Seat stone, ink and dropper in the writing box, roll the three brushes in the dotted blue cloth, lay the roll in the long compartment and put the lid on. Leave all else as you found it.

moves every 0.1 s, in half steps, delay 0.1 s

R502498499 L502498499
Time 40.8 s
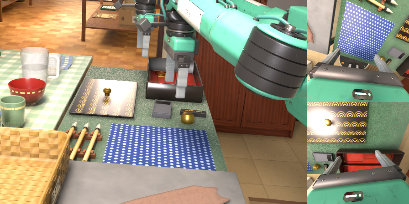C520 R496591624499600500483500598110e570550681 L519582505500600499483501599110e551539418

B501502494
B502507479
B503512462
B505515451
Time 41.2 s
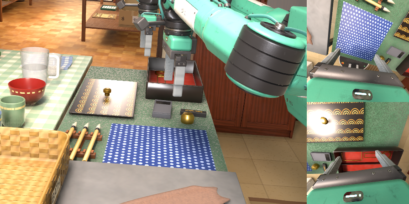C520 R500591629500600500487500599110e574550682 L518582508500600499487501599110e548539419

B505515451
B504512460
B502507477
hold
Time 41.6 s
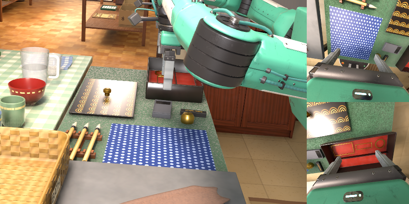C520 R514591640499600500500500600110e596550683 L515582519500600499501501600110e530539427

hold
hold
hold
R503498493500498500462 L503498493
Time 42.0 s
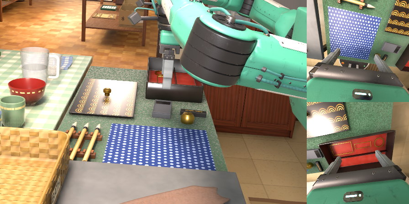C520 R514591641499600500501500600110e597550683 L515582519500600499501501600110e530539428

R504500473500486500500 L504498473
R504504447500474500500 L506498453
R506508420500460500500 L504500447
R508510405500450500500 L505500456503500501500
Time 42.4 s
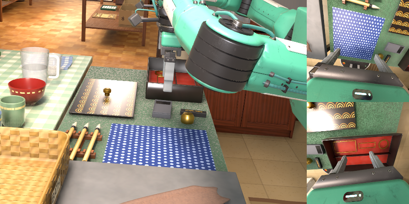C520 R514593630500600500481500598072e592549682 L515582511500600499501501600110e533540420

R507512400500446500500e448480479 L504498473
R507514400498444501500 L502498492500500500500
R507512400498444501500
R509514399500444500500
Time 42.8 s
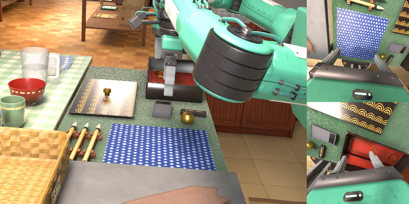C520 R516596608500600500442500581072e579545676 L515582508500600500501500600110e534541417

R508512397500444500500
R508512397500444500500e430484455
R508514402498446501500
R508520405497446499500
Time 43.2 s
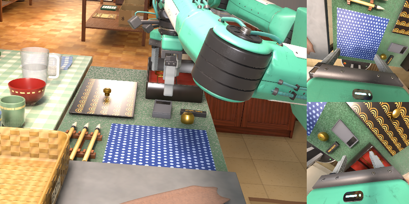C520 R516599589499600501416499554072e568543669 L515583508500600500501500600110e534541417

R507538422499446498500
R505552445500446500500 L502498499
R505552471498458501500
R502542489498472501500e487516491
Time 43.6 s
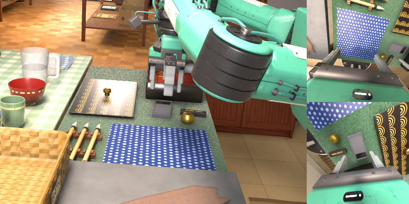C520 R517610573500600500401500513072e554547659 L515582508500600500501500600110e534541417

R502522496498484501500
R502506499
hold
hold
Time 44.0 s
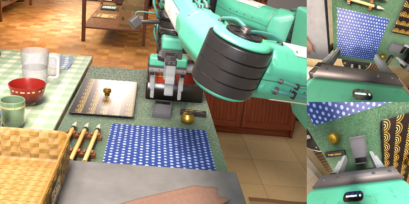C520 R517613573500600500400500506072e553547659 L515582508500600500501500600110e534540417

hold
hold
R502496499 L503498498
R504496500 L503496498
R504496500
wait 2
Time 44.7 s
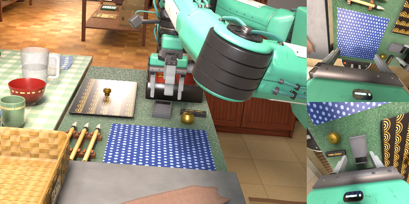C520 R518613573500600500400500506072e554547659 L516582508500600500501500600110e535540417

hold
R496518500500502500503
R491538501
R494542502
R498532501
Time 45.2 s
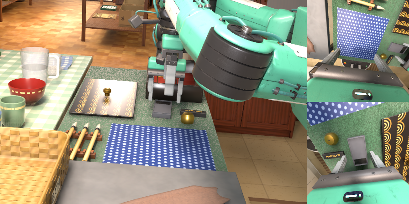C520 R516618573500600500400500507075e553550658 L516582508500600500501500600110e535540417

R502518499501500502500
hold
hold
hold
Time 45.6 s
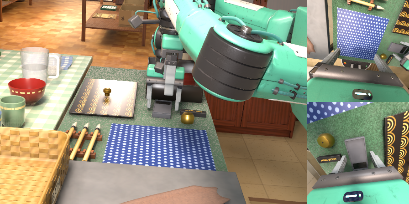C520 R516622573500600500400500507075e552552658 L516582508500600500501500600110e535540417

R501498502500500500460
R503498501500500500460
R502498499500500500460
R502498499500500500490
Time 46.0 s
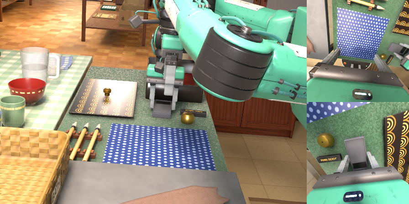C520 R516622573500600500400500507055e552552658 L516582508500600500501500600110e535540417

R502498499500500500490
R502498499500500500490
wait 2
R502484499
R502462499
R502436499e504470500
R501414502500498500500e508460502
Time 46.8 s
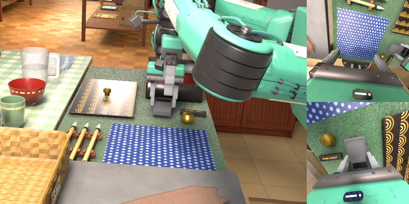C520 R516617573500600500400500507055e553548659 L516582508500600500501500600110e535540417

R501416521e521468515
R501438554500496500500e542480532
R500464581
R500482593500498500500
